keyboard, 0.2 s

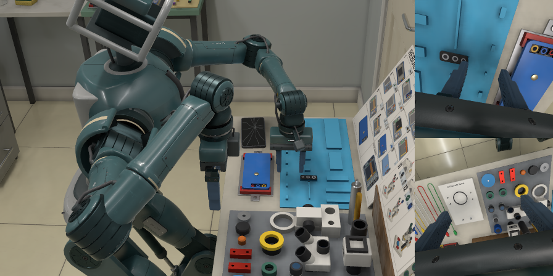R -24 734 896, 0 100 0, 11 0 99, 110. L 167 1012 1291, 0 100 0, -99 0 11, 49. Base. Camera 1061, -3 57 82, 100 6 0

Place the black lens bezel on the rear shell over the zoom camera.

L> d28 f5 s3 z5
